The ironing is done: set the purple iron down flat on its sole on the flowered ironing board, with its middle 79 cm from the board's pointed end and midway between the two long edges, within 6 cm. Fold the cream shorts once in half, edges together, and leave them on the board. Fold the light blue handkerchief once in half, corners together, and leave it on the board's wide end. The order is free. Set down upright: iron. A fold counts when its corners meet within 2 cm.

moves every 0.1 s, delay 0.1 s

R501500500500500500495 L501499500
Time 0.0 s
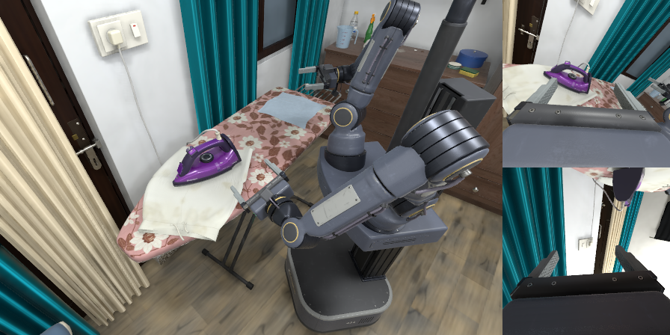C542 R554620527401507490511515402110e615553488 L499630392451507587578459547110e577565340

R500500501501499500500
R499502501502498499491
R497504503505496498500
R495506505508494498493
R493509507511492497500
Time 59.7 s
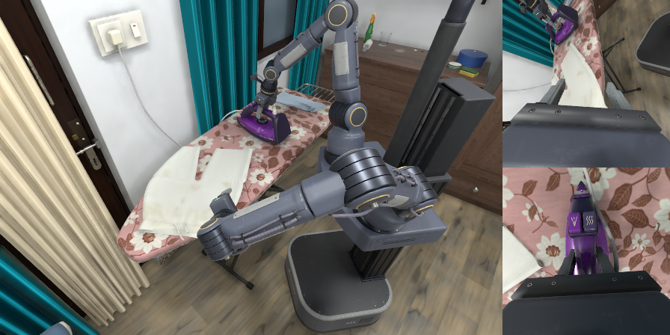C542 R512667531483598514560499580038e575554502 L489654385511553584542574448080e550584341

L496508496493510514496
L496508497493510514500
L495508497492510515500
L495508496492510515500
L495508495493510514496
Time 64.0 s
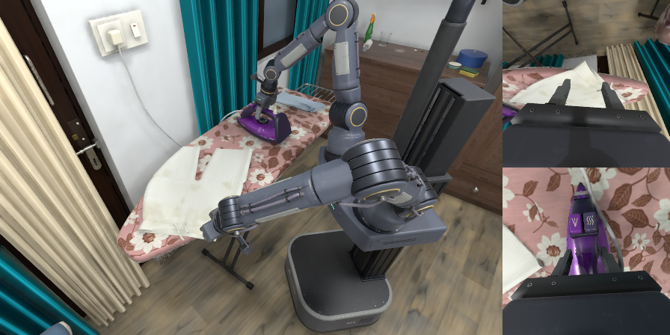C542 R512666530482597514560500580054e575554502 L473674376470586540421500439060e554579342

R502497500 L501503501
R503492500 L500508502
R502481500 L500515505
R501468499500500501497 L498522507500501500500
R499459498 L498528509
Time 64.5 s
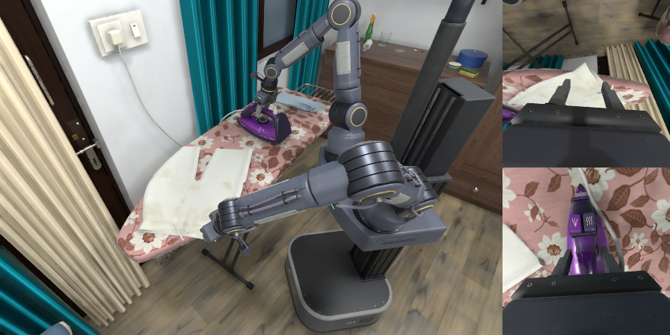C542 R512663530482598513560500580054e579554503 L472678377470586540421500439060e553581342

R494457496500500500494 L496530509500501500500
R483466491 L496529510
R472480486500500500497 L495523509
R462492481 L495517508
R456501478500500500497 L496513506
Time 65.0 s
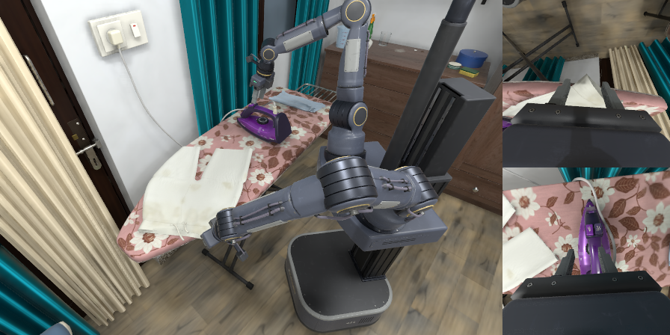C542 R505645527482597514560500580045e586554506 L470692382471587541420501441060e544590343

R452506476 L497509504
R451508476500500500497 L499506502499500501485
R452508475 L500502501
R452508476500499501497 L501500501500500500470
R457510478500496502500 L501498500
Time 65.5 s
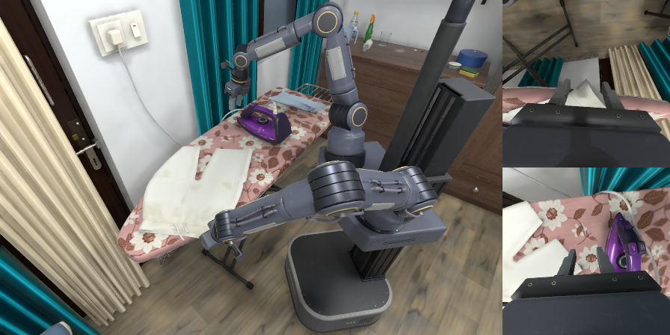C542 R483647516483598514560499580039e560557492 L468697384470587540420500441060e541593344

R461513480500492503497 L501498500500500500490
R467516483501488504500 L501498500500500500490
R472519485501485504497 L501498500500501500490
R475520487502483505500 L501497500500500500490
R476521487502482505497 L501497500500500500490
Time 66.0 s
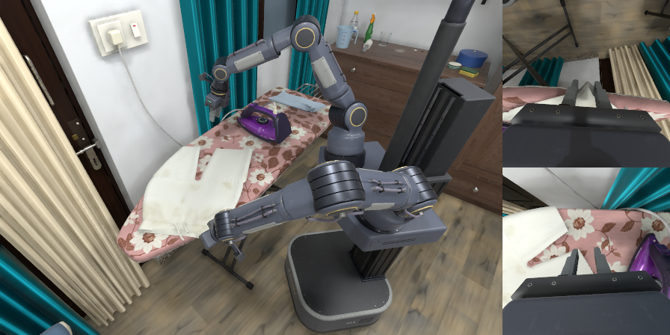C542 R460656504477597511546501589030e544565487 L468697384471587540419500441035e541593344

R477521487501482505500 L501498500500500500490
R477522487501481505500 L501498500500500500490
R479520488501483505500 L501498500500500500490
R481517489501485504500 L501498500500500500490
R486512491501489503500 L501498500500500500490
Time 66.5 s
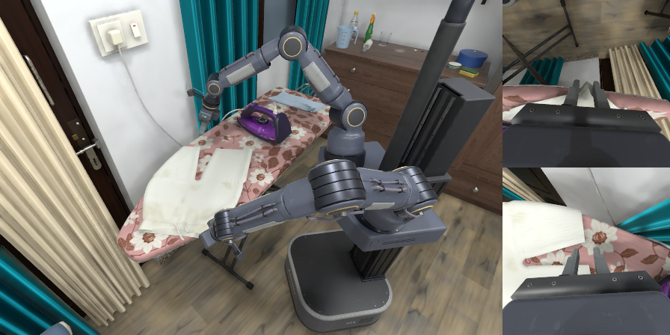C542 R447668497466594504515501599027e535573489 L468696384471587540419500441022e542593344

R491508494501492503500 L501499500500500500495
R496503497 L501499500500500501495
R500501499 L501499500500500501495
R501499500500500500500
hold
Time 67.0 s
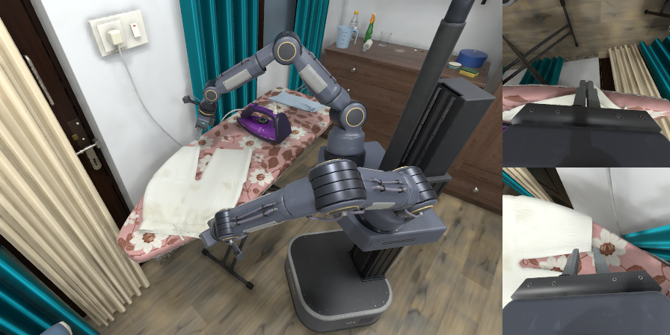C542 R442672495462593501502500600027e531577491 L468696384470587540419500441002e542592344

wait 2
R499503499500501500500
R497509499500502500500
R494516498500504500500
R493521498500505500500
R492524498500505500500
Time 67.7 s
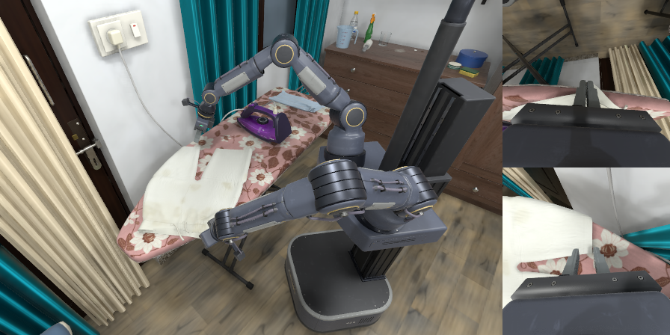C542 R440676495463593502505500600027e529579490 L468696384470587540419500441002e542592344

R493524499500505501500
R496520499
R499513499500502500500
R500508500
R500504500
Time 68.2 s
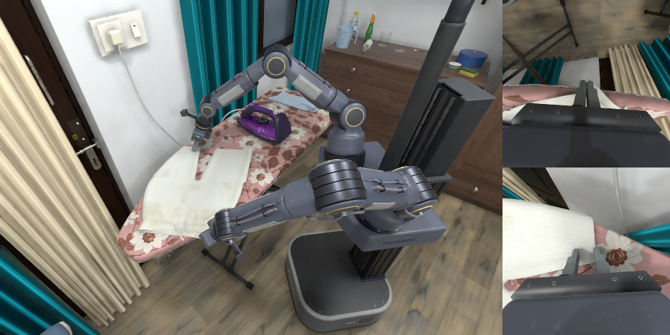C542 R437687494463593504512500599027e523587487 L468696384470587540419500441002e542592344

hold
R501501499
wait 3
R501502499
R501503497500500500492
R501503496
R501503496500499500490
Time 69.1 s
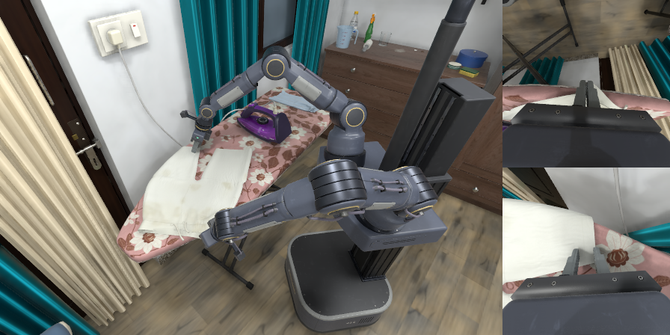C542 R437688494463593505513500599027e522588486 L468696384470587540419500441002e542593344

R501503496499499500490
R502504496499500500491
R502504496
R502504497500500499495
R502504496
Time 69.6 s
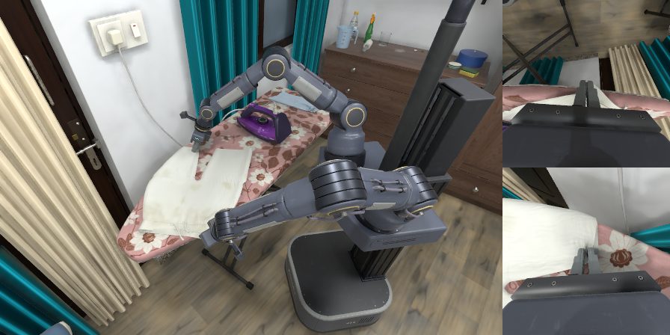C542 R436688492462592505512500599007e522588485 L468696384470587540419500441002e542593344

R502504496
R502504495
R501504495
hold
hold
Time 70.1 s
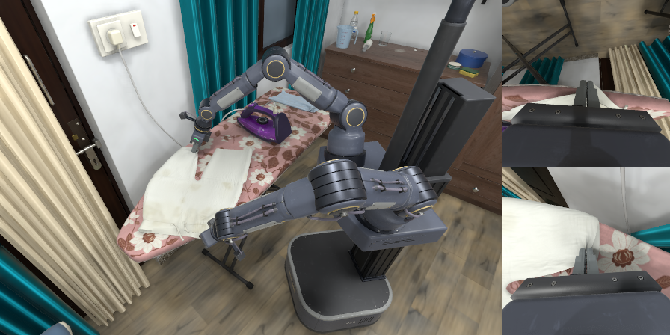C542 R436688491462593505513500599002e522588484 L468696384470587540419500441002e542593344

R502504497
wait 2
R503503498 L501497500
R504502498 L502494500
R507499499 L503489501
R509497500 L505485502
